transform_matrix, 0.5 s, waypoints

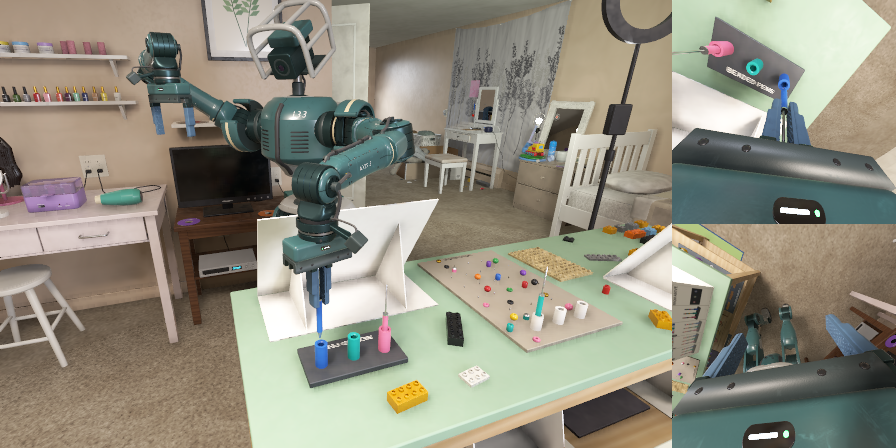R 377 -177 404, 0 0 -100, 0 -100 0, 110. L 594 393 159, 0 0 -100, 88 -47 0, 10. Base. Camera 1072 675 504, -83 -43 -35, -46 89 -1
right matrix: 1.000 0.000 0.000 0.377 0.000 -1.000 0.000 -0.177 0.000 0.000 -1.000 0.404; gripper: 0.110
left matrix: 0.474 0.880 -0.002 0.594 0.880 -0.474 0.002 0.393 0.001 -0.003 -1.000 0.159; gripper: 0.010
base: 0.000 0.000 0.000

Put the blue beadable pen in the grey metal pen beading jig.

left matrix: 0.467 0.884 -0.001 0.595 0.884 -0.467 0.000 0.394 -0.001 -0.001 -1.000 0.149; gripper: 0.000
